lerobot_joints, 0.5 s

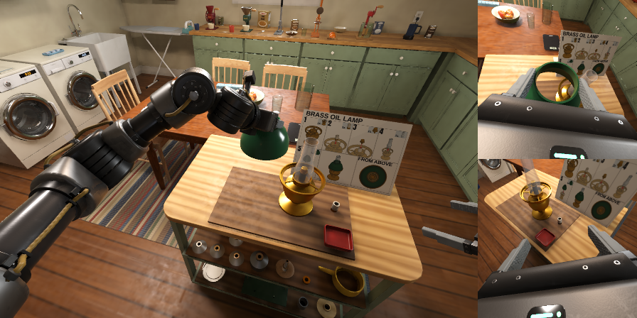R joints -22 59 44 123 -65 -1 -116, 442 -470 286, 74 40 -54, 55 -83 14, 110. L joints 78 7 -57 88 -65 -49 -72, 683 -62 402, 73 -44 -52, -52 -86 0, 79. Torso joints 820. Camera 135 2 724, 76 2 -65, 2 -100 0
{"right_j1.pos": -21.8, "right_j2.pos": 58.6, "right_j3.pos": 44.2, "right_j4.pos": 123.3, "right_j5.pos": -65.2, "right_j6.pos": -0.6, "right_j7.pos": -116.1, "right_grip.pos": 100, "left_j1.pos": 78.2, "left_j2.pos": 7.3, "left_j3.pos": -57.1, "left_j4.pos": 88.4, "left_j5.pos": -65.2, "left_j6.pos": -48.7, "left_j7.pos": -71.6, "left_grip.pos": 72, "t1.pos": 819.7}

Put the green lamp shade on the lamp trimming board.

{"right_j1.pos": -21.9, "right_j2.pos": 58.7, "right_j3.pos": 44.4, "right_j4.pos": 123.3, "right_j5.pos": -65.3, "right_j6.pos": -0.5, "right_j7.pos": -116.0, "right_grip.pos": 100, "left_j1.pos": 65.3, "left_j2.pos": 16.6, "left_j3.pos": -64.6, "left_j4.pos": 94.6, "left_j5.pos": -43.4, "left_j6.pos": -51.0, "left_j7.pos": -86.7, "left_grip.pos": 63, "t1.pos": 819.1}
